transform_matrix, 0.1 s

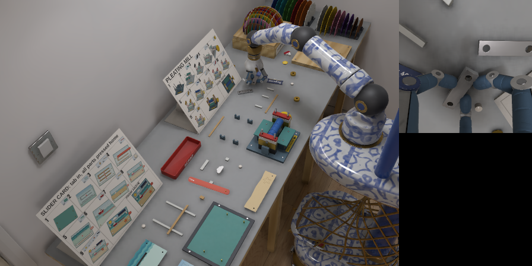R 632 -236 13, 0 0 -100, 98 19 0, 26, tips 0 -22 132, 17 11 131, -18 10 131. Base. Camera -43 1120 1290, 42 -54 -73, -84 -53 -9
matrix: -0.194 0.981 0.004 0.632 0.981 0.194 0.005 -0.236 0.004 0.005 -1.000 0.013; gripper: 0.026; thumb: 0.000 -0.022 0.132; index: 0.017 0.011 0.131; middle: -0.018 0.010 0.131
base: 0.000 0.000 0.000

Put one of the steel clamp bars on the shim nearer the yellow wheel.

matrix: -0.297 0.955 0.001 0.611 0.955 0.297 0.004 -0.217 0.004 0.002 -1.000 0.042; gripper: 0.011; thumb: 0.000 -0.019 0.131; index: 0.016 0.009 0.130; middle: -0.016 0.008 0.130
